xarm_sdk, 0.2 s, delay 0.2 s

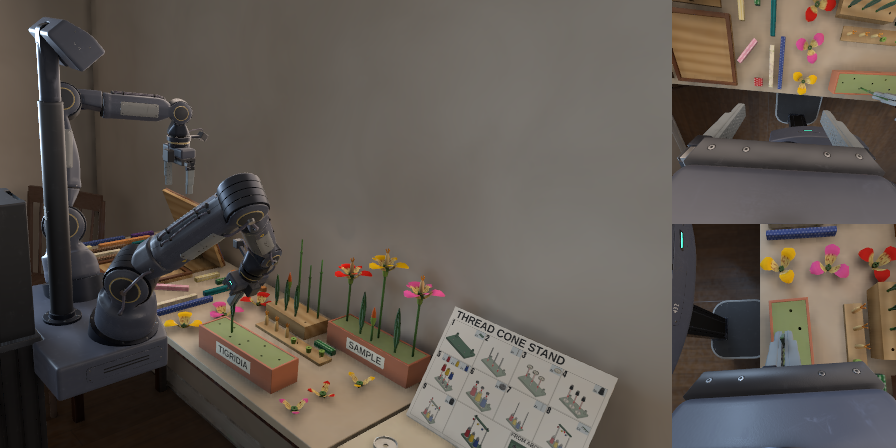R 378 -147 180, -3 55 -84, 100 5 0, 2. L 404 188 425, 0 0 -100, 0 -100 0, 110. Base. Camera -552 -1445 925, 68 67 -30, 72 -69 8
right.set_servo_cartesian([377.9, -146.5, 180.1, 179.9, -33.3, 93.0])
right.set_gripper_position(17)
left.set_servo_cartesian([404.1, 188.2, 425.0, -180.0, 0.1, 0.0])
left.set_gripper_position(850)
base.move(0.0, 0.0, 0.0)

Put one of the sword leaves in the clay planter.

right.set_servo_cartesian([372.0, -148.1, 175.5, 179.8, -33.5, 93.0])
right.set_gripper_position(3)
left.set_servo_cartesian([403.9, 188.4, 425.0, -180.0, 0.1, 0.0])
base.move(0.1, -0.1, 0.0)
